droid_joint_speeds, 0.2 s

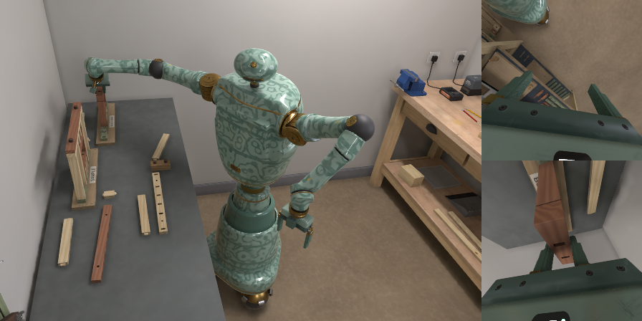R joints 81 86 -67 57 95 -119 132, 292 -808 1046, -28 -42 -86, 82 -57 1, 31. L joints -11 127 -21 129 108 -42 45, 310 422 927, 0 0 -100, 1 100 0, 110. Torso joints 325. Base. Camera 1257 882 2021, -63 -49 -60, -65 76 7

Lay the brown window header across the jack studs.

[-0.04, -0.02, -0.02, -0.04, -0.02, 0.08, -0.04, 0.81, -0.01, 0.00, 0.01, 0.00, 0.00, 0.00, 0.01, 0.00, 0.000, 0.000, 0.000, 0.00]
